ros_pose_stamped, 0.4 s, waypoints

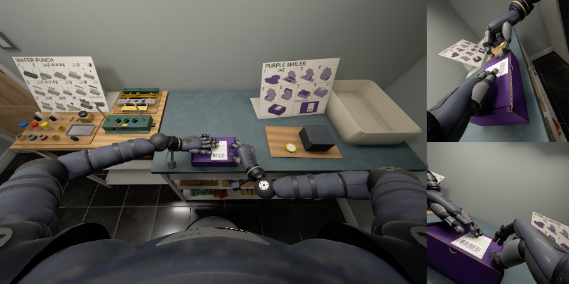R 446 -86 965, 58 38 -72, 77 6 64, 17, tips 16 32 124, 24 65 125, 6 64 125, -10 40 66, -21 39 60. L 462 68 909, 9 -20 -98, -34 91 -22, 30, tips 56 -104 75, 27 -143 97, 5 -154 101, -17 -145 98, -40 -122 85. Base. Head 0 57. Camera 116 0 1548, 55 0 -84, 0 -100 0
right_pose: {position: {x: 0.4461, y: -0.0863, z: 0.9646}, orientation: {x: 0.586, y: 0.720, z: 0.355, w: 0.111}}
right_gripper: {position: 0.0174}
right_thumb: {thumb_x: 0.0157, thumb_y: 0.0318, thumb_z: 0.1241}
right_index: {index_x: 0.0237, index_y: 0.0646, index_z: 0.1255}
right_middle: {middle_x: 0.0061, middle_y: 0.0639, middle_z: 0.1252}
right_ring: {ring_x: -0.0097, ring_y: 0.0398, ring_z: 0.0659}
right_little: {little_x: -0.0210, little_y: 0.0388, little_z: 0.0599}
left_pose: {position: {x: 0.4622, y: 0.0684, z: 0.9086}, orientation: {x: -0.176, y: 0.978, z: -0.108, w: 0.027}}
left_gripper: {position: 0.0299}
left_thumb: {thumb_x: 0.0559, thumb_y: -0.1037, thumb_z: 0.0748}
left_index: {index_x: 0.0269, index_y: -0.1433, index_z: 0.0967}
left_middle: {middle_x: 0.0051, middle_y: -0.1539, middle_z: 0.1012}
left_ring: {ring_x: -0.0167, ring_y: -0.1448, ring_z: 0.0977}
left_little: {little_x: -0.0401, little_y: -0.1224, little_z: 0.0849}
base: {forward: 0.0000, left: 0.0000, turn_left: 0.000}
head: {pan: -0.001, tilt: 0.996}

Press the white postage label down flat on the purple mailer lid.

right_pose: {position: {x: 0.4481, y: -0.0862, z: 0.9620}, orientation: {x: 0.587, y: 0.720, z: 0.353, w: 0.110}}
right_gripper: {position: 0.0212}
right_thumb: {thumb_x: 0.0151, thumb_y: 0.0283, thumb_z: 0.1248}
right_index: {index_x: 0.0230, index_y: 0.0642, index_z: 0.1255}
right_middle: {middle_x: 0.0060, middle_y: 0.0639, middle_z: 0.1247}
right_ring: {ring_x: -0.0097, ring_y: 0.0398, ring_z: 0.0657}
right_little: {little_x: -0.0207, little_y: 0.0387, little_z: 0.0600}
left_pose: {position: {x: 0.4755, y: 0.0734, z: 0.9007}, orientation: {x: -0.184, y: 0.979, z: -0.087, w: 0.016}}
left_gripper: {position: 0.0146}
left_thumb: {thumb_x: 0.0555, thumb_y: -0.1039, thumb_z: 0.0744}
left_index: {index_x: 0.0266, index_y: -0.1432, index_z: 0.0964}
left_middle: {middle_x: -0.0016, middle_y: -0.1394, middle_z: 0.1147}
left_ring: {ring_x: -0.0169, ring_y: -0.1439, ring_z: 0.0987}
left_little: {little_x: -0.0398, little_y: -0.1221, little_z: 0.0856}
base: {forward: 0.0001, left: 0.0000, turn_left: 0.000}
